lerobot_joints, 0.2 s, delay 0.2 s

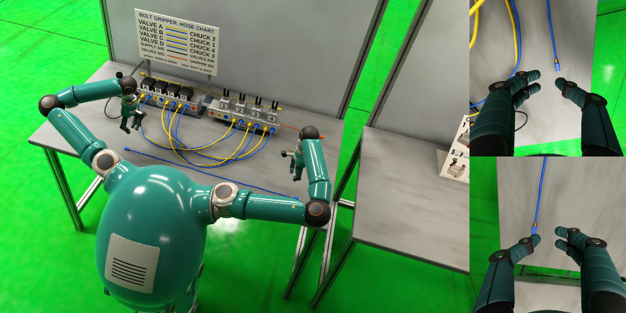R joints 126 123 -74 114 113 -102 9, 371 -450 120, 3 3 -100, 97 25 4, 22, tips 0 -20 145, 12 19 146, -12 19 146. L joints 150 100 -92 127 118 -100 43, 377 291 117, -3 5 -100, -96 26 4, 22, tips 0 20 145, 12 -19 146, -12 -19 146. Torso joints 322. Base. Camera -711 -412 1293, 67 14 -73, 29 -95 8
{"right_j1.pos": 125.7, "right_j2.pos": 122.7, "right_j3.pos": -74.2, "right_j4.pos": 114.4, "right_j5.pos": 113.2, "right_j6.pos": -101.8, "right_j7.pos": 8.7, "right_grip.pos": 18, "right_thumb_x.pos": 0.0, "right_thumb_y.pos": -20.1, "right_thumb_z.pos": 145.4, "right_index_x.pos": 11.5, "right_index_y.pos": 19.2, "right_index_z.pos": 146.4, "right_middle_x.pos": -11.5, "right_middle_y.pos": 19.2, "right_middle_z.pos": 146.4, "left_j1.pos": 149.7, "left_j2.pos": 100.1, "left_j3.pos": -92.0, "left_j4.pos": 126.8, "left_j5.pos": 118.1, "left_j6.pos": -99.8, "left_j7.pos": 42.9, "left_grip.pos": 18, "left_thumb_x.pos": 0.0, "left_thumb_y.pos": 20.5, "left_thumb_z.pos": 145.4, "left_index_x.pos": 11.5, "left_index_y.pos": -19.4, "left_index_z.pos": 146.5, "left_middle_x.pos": -11.5, "left_middle_y.pos": -18.7, "left_middle_z.pos": 146.3, "t1.pos": 321.7, "forward.pos": 0.0, "left.pos": 0.0, "turn_left.pos": 0.0}

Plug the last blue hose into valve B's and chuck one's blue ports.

{"right_j1.pos": 125.6, "right_j2.pos": 129.3, "right_j3.pos": -80.2, "right_j4.pos": 116.8, "right_j5.pos": 110.1, "right_j6.pos": -99.7, "right_j7.pos": 16.7, "right_grip.pos": 18, "right_thumb_x.pos": 0.0, "right_thumb_y.pos": -20.4, "right_thumb_z.pos": 145.1, "right_index_x.pos": 11.5, "right_index_y.pos": 19.8, "right_index_z.pos": 146.8, "right_middle_x.pos": -11.5, "right_middle_y.pos": 19.3, "right_middle_z.pos": 146.7, "left_j1.pos": 147.5, "left_j2.pos": 110.5, "left_j3.pos": -92.7, "left_j4.pos": 134.8, "left_j5.pos": 115.8, "left_j6.pos": -95.9, "left_j7.pos": 53.5, "left_grip.pos": 18, "left_thumb_x.pos": 0.0, "left_thumb_y.pos": 20.7, "left_thumb_z.pos": 145.6, "left_index_x.pos": 11.5, "left_index_y.pos": -19.8, "left_index_z.pos": 146.8, "left_middle_x.pos": -11.5, "left_middle_y.pos": -19.4, "left_middle_z.pos": 146.5, "t1.pos": 321.9, "forward.pos": 0.0, "left.pos": 0.0, "turn_left.pos": 0.0}
